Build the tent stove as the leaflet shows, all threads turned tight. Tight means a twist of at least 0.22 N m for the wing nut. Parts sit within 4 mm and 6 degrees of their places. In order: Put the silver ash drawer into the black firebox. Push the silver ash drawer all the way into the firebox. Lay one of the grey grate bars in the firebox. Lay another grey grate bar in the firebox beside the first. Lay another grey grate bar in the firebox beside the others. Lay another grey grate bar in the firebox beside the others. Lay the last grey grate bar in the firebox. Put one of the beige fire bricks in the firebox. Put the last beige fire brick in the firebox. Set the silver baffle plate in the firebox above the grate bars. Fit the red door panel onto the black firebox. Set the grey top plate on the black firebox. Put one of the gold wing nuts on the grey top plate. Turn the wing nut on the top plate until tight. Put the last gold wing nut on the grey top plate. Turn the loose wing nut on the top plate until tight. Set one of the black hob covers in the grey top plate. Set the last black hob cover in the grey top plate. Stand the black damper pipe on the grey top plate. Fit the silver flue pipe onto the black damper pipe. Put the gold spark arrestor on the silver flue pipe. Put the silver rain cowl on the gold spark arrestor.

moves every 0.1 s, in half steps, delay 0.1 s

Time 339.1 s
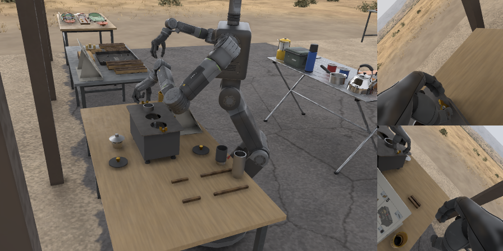C528 R454640765500600500421500439034t515522624i524571625m506572625r490540566l479539560e544612798 L441674651500600500599500511035t521478625i523429625m506428625r490459566l479461560e490643579

Lt493503500
Lt493500500
Lt494498500
Lt495497499
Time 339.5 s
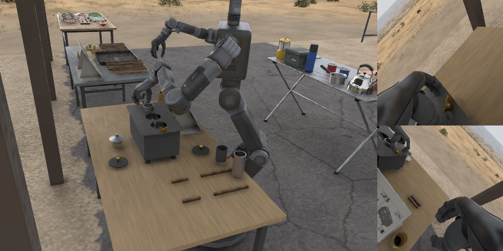C528 R454640764500600500421500439034t515522624i524571625m506572625r490540566l479539560e544612798 L442675648500600500599500511040t517483625i523429625m506428625r490459566l479461560e491643577

Lt495496499
Lt496496499
L500498496t497495499
L495498492
